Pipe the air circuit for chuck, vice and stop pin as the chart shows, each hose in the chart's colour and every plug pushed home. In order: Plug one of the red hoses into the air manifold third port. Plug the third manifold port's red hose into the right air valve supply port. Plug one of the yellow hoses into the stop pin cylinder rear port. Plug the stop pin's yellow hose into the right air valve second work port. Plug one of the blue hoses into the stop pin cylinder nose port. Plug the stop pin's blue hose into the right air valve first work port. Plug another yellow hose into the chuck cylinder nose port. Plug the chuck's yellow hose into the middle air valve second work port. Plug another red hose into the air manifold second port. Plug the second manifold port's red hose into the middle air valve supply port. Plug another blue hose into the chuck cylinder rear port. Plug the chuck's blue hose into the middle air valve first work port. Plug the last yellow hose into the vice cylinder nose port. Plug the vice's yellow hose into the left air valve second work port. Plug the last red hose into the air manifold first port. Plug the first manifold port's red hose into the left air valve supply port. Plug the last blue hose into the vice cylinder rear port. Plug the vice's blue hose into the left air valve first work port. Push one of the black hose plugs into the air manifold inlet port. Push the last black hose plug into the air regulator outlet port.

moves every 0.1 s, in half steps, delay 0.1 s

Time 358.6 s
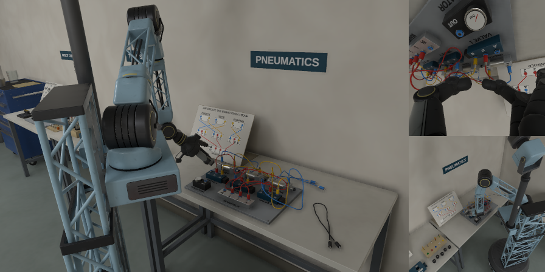C521 R497663586569569520473500596020t500477658i530624657m500520660r470624658e441499562

R540428448502512504500e522430442
R568432458502522506500
R594452476502526508500
R608472486502526508500
R616484488504528506500
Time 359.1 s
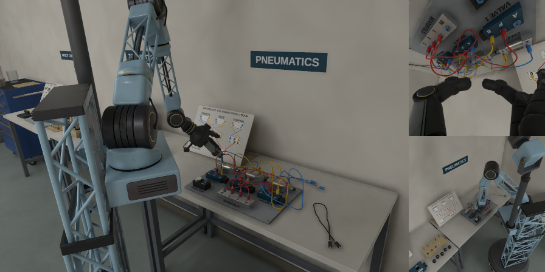C521 R514649576568573510488497599020t500477658i530624657m500521660r470625657e451485550

R618490490504528506500e556500492
R616494490504526506500e556504494
R616494490506526506500e558508496
R618496488506526506500
R616496490506526506500
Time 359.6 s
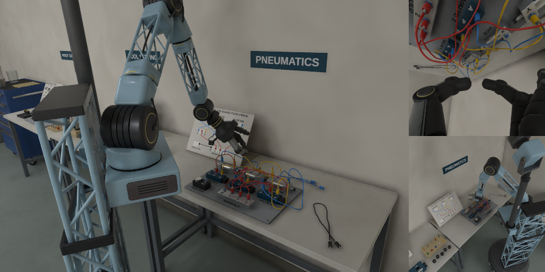C521 R544647573565576497513493599021t500477658i530624657m500521660r470625657e466487548

R616498490506526506500
R616498490508526506500
R618498488508524504500
R618498488506524504500
R618502490506526504500
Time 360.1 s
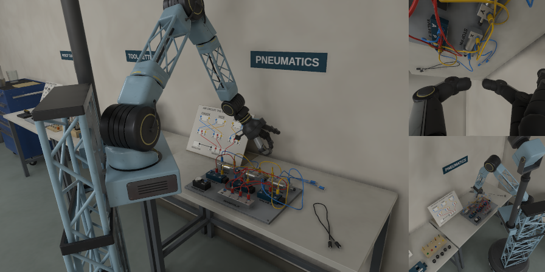C521 R573647570560579487535489593021t500477658i530624657m500521660r470625657e486491545

R618506490506526502500
R616510490504526500500
R614514490502524500500
R614520490500524500500
R614528490500526498500e586572488
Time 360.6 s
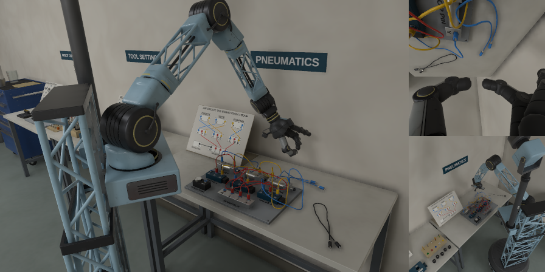C521 R602650567554581475556488582021t500477658i530624657m500521660r470625657e508503540

R604546492500526498500e582586496
R592564492502526498500
R570586494502524498500
R550598498500524498500
R530602500500520498500
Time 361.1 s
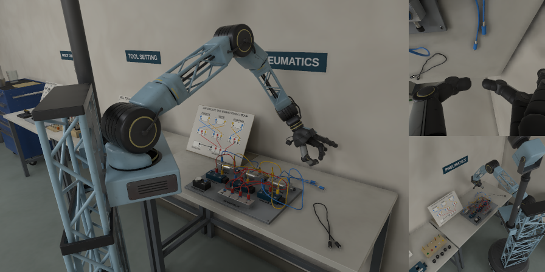C521 R623667564546581463573488567021t500477658i530624657m500521660r470625657e527529541

R518590502500516498500
R508556500
hold
hold
hold
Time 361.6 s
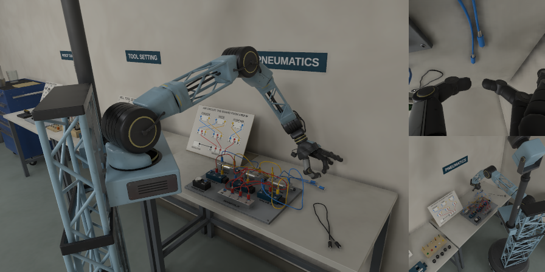C521 R625680564544580460578488561021t500477658i530624657m500521660r470625657e530542543

hold
R498520500
R496538500
R494550500
R496546502
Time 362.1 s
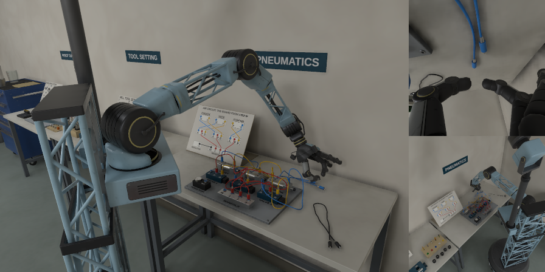C521 R625686565544580460578488561021t500477658i530624657m500521660r470625657e530546544

R496542500
R498538500
R500528500
R500518500
R502510500
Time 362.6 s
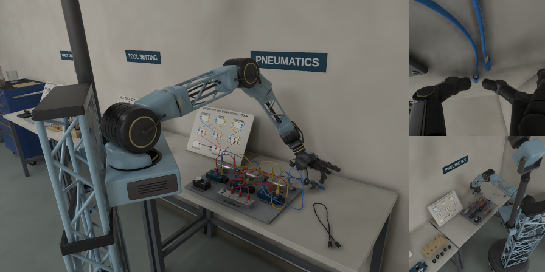C521 R624694565544580460578488561021t500477658i530624657m500521660r470625657e531553546

R500510500
hold
hold
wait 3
R500502498
R500504498
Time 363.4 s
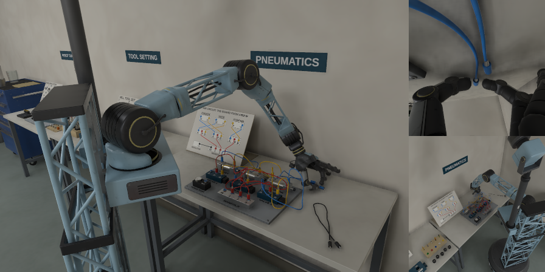C521 R624696565544580460578487561021t500477658i530624657m500521660r470625657e531554546

hold
R500502500
hold
hold
R500504500
R500506500
Rt500499501
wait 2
Rt500503501m500496499
Rt500504501m500495500
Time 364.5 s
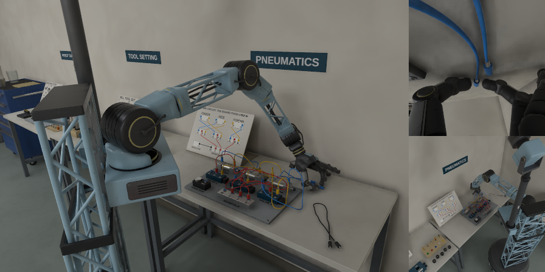C521 R624696565544580460578488561019t500478657i530624657m500520660r470625657e531555546

Rm500495500
Rt500503501m500495500
Rt500503501m500495500
Rm500495500
R502506500t500503501m500495500
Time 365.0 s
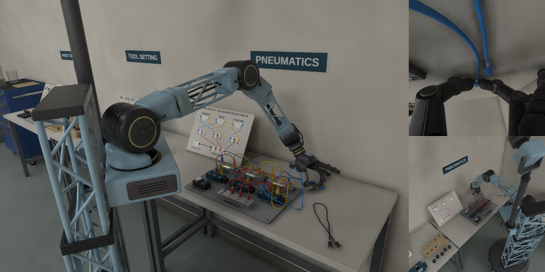C521 R624696565544580460578488561006t500483657i530624657m500513660r470625657e531555546

Rt500503501m500495500
Rt500501499i500499501m500495497r500499501
R502506500t500507496i500496504m500486491r500494505
Rt500512492i500493505m500478484r500493506
Rt500513492i500492506m500477483r500493506
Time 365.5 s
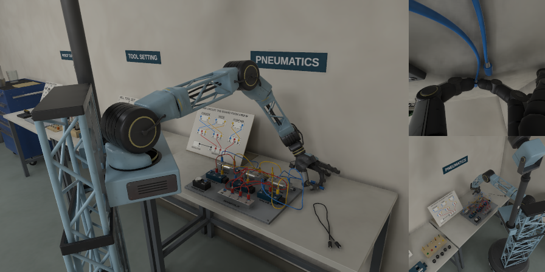C521 R624696565544580460578488561005t500483657i530621660m500512661r470620661e531555546

R500502500t500515492i500492506m500475483r500492506
R500496500i500492506r500492506
R500486500r500492506e504486492
R500478498i500492505r500492505e502480492
R502468498t500515491i500492505m500479486r500492505
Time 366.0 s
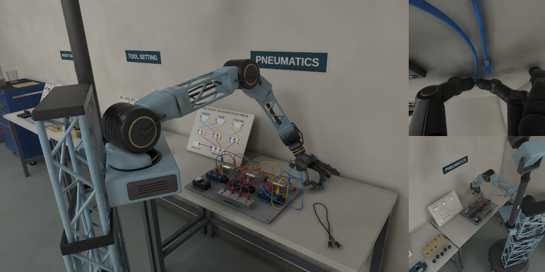C521 R624694565544580460578487561004t500482659i530611667m500510660r470610669e531553545

R500458500t500512492i500492505m500484490r500493504
R500446502t500508495i500492505m500490494r500492505
R498440498i500492505
R500448500t500508494i500492504r500496502
R500472500i500492504r500500499
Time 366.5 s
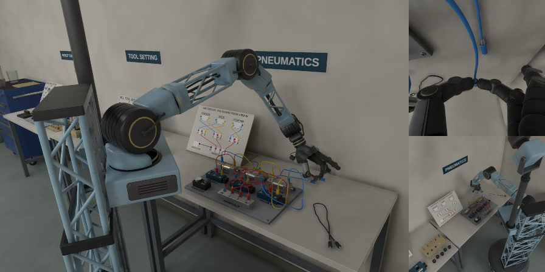C521 R624681565545580461578487562005t500482659i530600674m500510660r470599675e529542544

hold
Rt500508495r500499500
Rr500496502
R498492498502500500500
R486462496508498496500e470446508
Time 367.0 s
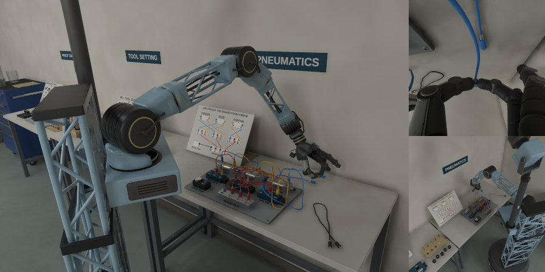C521 R624681565544580461578487561005t500483658i530595676m500511660r470597676e529541544

R474424494516496492500e444400512
R456398494524494490500t500509494m500488493r500499500e418374516
R448398492528496490500t500508495m500489494r500499500e412372506
R440402492530496492500
R434402494532496494500t500509494m500487492
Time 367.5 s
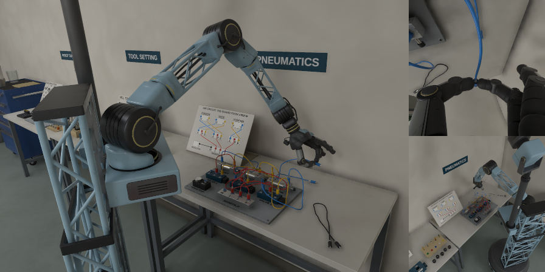C521 R614659564553582479573468560005t500483658i530594676m500511661r470595676e510513546

R422412500532494498500t500508495m500489494
R412424508532494502500t500509494m500487492
R402442520530494506500t500511493m500484491
R398452526530494508500t500512492m500482489
R396466534532492512500t500514491m500480487
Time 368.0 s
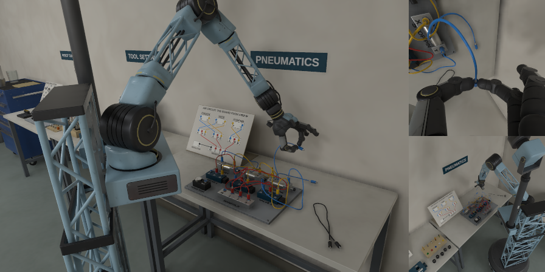C521 R592641568553585506570453553005t500483658i530594676m500511661r470595676e489489541

R394476538532492514500t500515490m500478485
R394486540530492518500t500516489m500477484
R394494542528492522500
R396498546526492526500e536460426
R398502546526490528500
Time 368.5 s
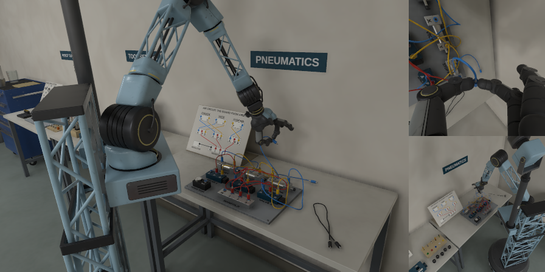C521 R565637579539587531574451545005t500483658i530594676m500511661r470595676e485478529

R396506550524490532500e558482430
R398510552522490534500e564494438
R404518556520490536500e568508456
R412526556516490538500e568522476
R436548556512492540500e584546494
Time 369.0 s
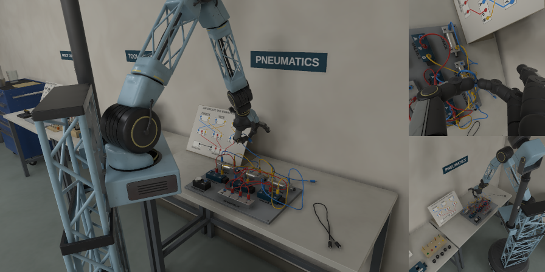C521 R539639592512587548583464543005t500483658i530594676m500511661r470595676e496476519

R468568554510494542500e600574508
R500588544508498542500t500516490m500475483
R522596534508500542500
R528596524504500538500
R526592514500498532500
